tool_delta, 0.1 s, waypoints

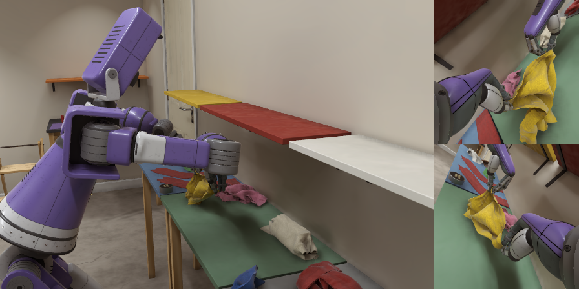R -15 500 1486, 14 99 6, 29 -10 95, 0, tips 15 41 122, 20 55 124, 4 55 124, -13 52 121. L -89 480 1666, 18 98 6, -98 17 11, 0, tips 15 -37 126, 22 -49 125, 4 -47 126, -12 -47 122. Base. Camera 605, 0 22 98, 100 2 0

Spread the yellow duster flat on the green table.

R471451470486487534500t501502499i501497499m500500500r500500500 L543480486516492497501t501486495i499507497m500503498r500500500 B500500500
